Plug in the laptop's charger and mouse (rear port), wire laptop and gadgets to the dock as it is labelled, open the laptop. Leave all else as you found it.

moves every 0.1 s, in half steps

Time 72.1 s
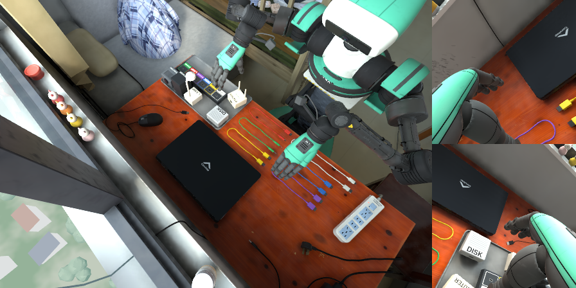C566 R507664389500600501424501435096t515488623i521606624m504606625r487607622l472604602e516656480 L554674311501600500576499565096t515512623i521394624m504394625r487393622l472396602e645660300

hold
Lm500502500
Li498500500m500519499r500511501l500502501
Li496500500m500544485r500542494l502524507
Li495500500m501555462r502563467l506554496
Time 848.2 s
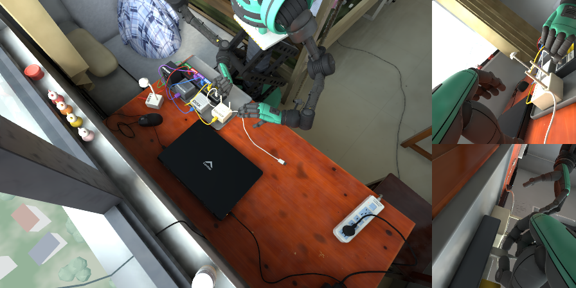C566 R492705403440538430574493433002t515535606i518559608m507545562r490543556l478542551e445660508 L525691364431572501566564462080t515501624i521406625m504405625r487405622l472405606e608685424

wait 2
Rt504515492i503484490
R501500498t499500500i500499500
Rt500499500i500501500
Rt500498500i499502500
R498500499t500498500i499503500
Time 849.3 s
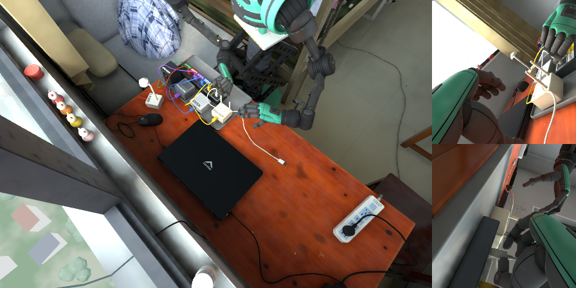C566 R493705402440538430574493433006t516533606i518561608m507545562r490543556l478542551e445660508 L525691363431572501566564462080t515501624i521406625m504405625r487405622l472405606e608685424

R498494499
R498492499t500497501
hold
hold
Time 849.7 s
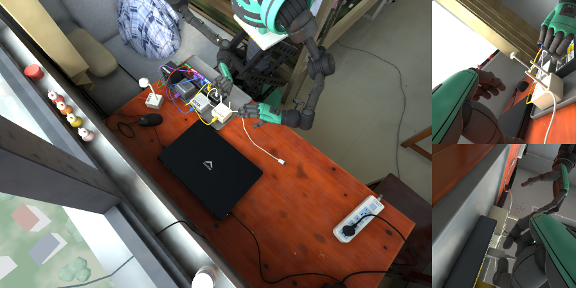C566 R493704402440538430574493433007t516532606i518561608m507545562r490543556l478542551e445659508 L525691363431572501566564462080t515501624i521406625m504405625r487405622l472405606e608685424

Rt499498500
hold
R506490508501502498500e499492497
R521470519499502496500t499498500e497488497
R530450524497508491500t500500501m500499502r500499501l500499501e499490497
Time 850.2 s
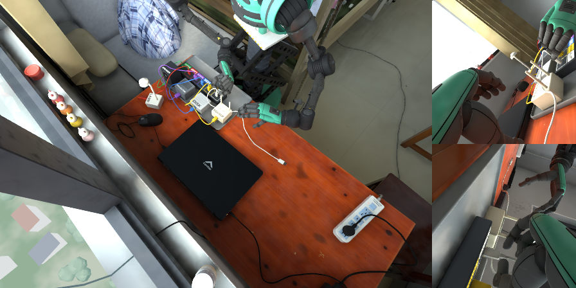C566 R495701404439539431573492432008t515530606i518561608m507545562r490543556l478542551e445658508 L525691363431572501566564462080t515501624i521406625m504405625r487405622l472405606e608685424

R524432524495516482500t501502501m500499506r500499502e501498498
R513428519495522475500t502502500m500499508r500500505l501498505e503504499
R496442511494526471500m500499507r500499504l501499503e504512501
R484456505492526470500m500500506r500499507l501498504
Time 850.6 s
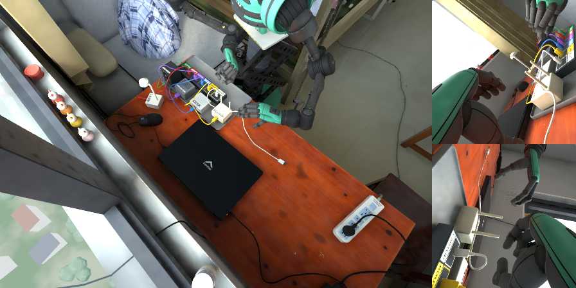C566 R497689408437545437562481424006t517532607i518561608m507543569r490542559l478540554e445659508 L525691364431572501566564462080t515501624i521406625m504405625r487405622l472405606e608685424

R478466504492526470500m500500502l500499504
R472472504494526473500m500500502r500499504
R468476503494526473500r500500502l500500503
R464480501494526471500
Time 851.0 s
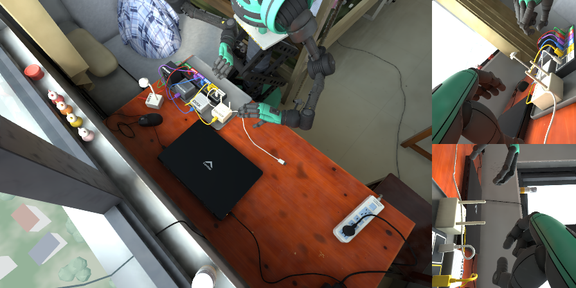C566 R491682409437558448538465415005t517532606i518561608m507543573r490540565l478539559e446663510 L525691363431572501566564462080t515501624i521406625m504405625r487405622l472405606e608685424

R464482501492526470500
R462484501494526473500
R462482501494524473500e503508505
R462484501494524473500e503508505
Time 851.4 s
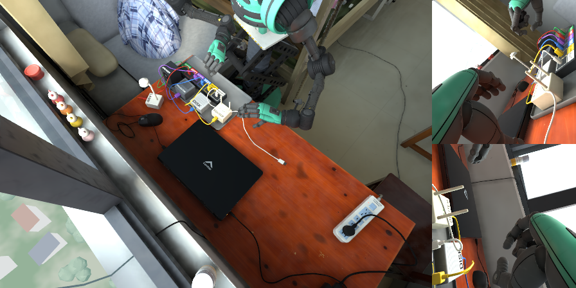C566 R484679409442569457513456411005t517532606i518562608m507543573r490541566l478539560e447666511 L525691363431572501566564462080t515501624i521406625m504405625r487405622l472405606e608685424

R462486501492526470500m500501501e505512504
R462488501494526471500
R464488501494526473500
R466488502494526473500
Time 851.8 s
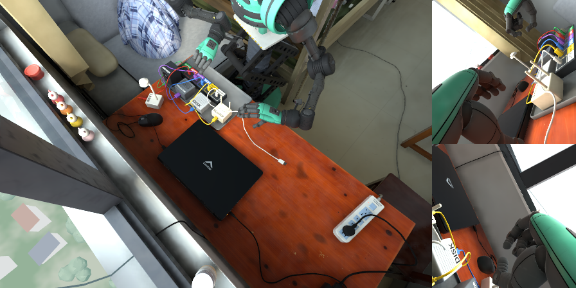C566 R476676409451579464487452413006t517532606i518562608m507544574r490541566l478539560e448669512 L525691363431572501566564462080t515501624i521406625m504405625r487405622l472405606e608685424

R468492503494526471500
R466494502494526473500
R465496504494526473500
R467496504492524472500
